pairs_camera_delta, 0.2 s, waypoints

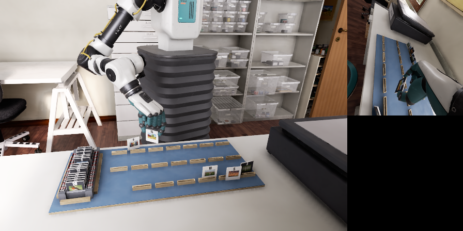R -72 52 773, -2 92 39, 92 17 -35, 27, tips 15 17 124, 15 75 125, 7 43 69, -10 41 61, -22 39 56. Base. Camera 460, 2 -92 -39

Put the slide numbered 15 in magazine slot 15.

position x=-22 y=+2 z=-20 rotation rx=-0.4 ry=+15.7 rz=+6.6 grip=-15 thumb thumb_x=+0 thumb_y=+4 thumb_z=+0 index index_x=+0 index_y=-4 index_z=+0 middle middle_x=+0 middle_y=+0 middle_z=+0 ring ring_x=+0 ring_y=+0 ring_z=+0 little little_x=+0 little_y=+0 little_z=+0 | base forward=+0 left=+0 turn_left=+0.0
